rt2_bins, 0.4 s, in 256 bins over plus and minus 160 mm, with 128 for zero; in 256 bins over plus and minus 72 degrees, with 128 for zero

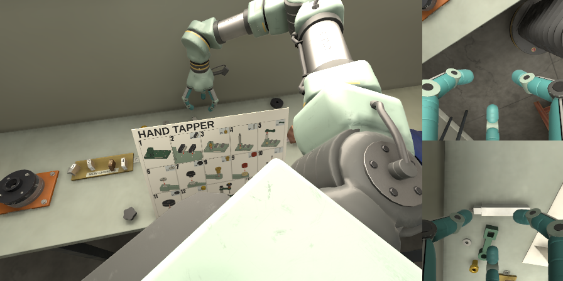R 507 -387 135, 0 0 -100, -66 75 0, 62, tips 0 -39 147, 34 19 146, -34 19 146. L 376 287 319, 0 0 -100, -51 -86 0, 59, tips 0 37 146, 32 -18 147, -33 -19 147. Base. Head -42 54. Camera 80 -49 650, 43 -39 -81, -67 -74 0

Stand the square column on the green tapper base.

0 137 132 83 127 128 129 142 128 128 128 128 128 128 128 128 128 128 128 128 128 128 128 149 128 128 128 128 128 128 128 128 128 128 128 128 128 128
